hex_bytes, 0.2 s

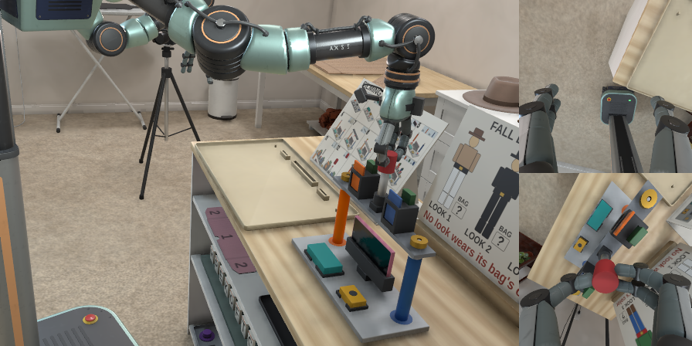R 272 373 921, 2 100 -1, 52 0 86, 24, tips 0 -22 129, 12 19 131, -12 18 131. L -166 427 1692, 0 100 0, 60 0 -80, 126, tips 0 75 145, 12 -74 147, -12 -74 147. Base. Camera 643, 3 41 91, 100 -8 0

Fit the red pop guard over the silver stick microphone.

7FC80282E7FA7EA7FFEE2800800800800800800800800800800800800800800800000800800800800800800800800800800800800
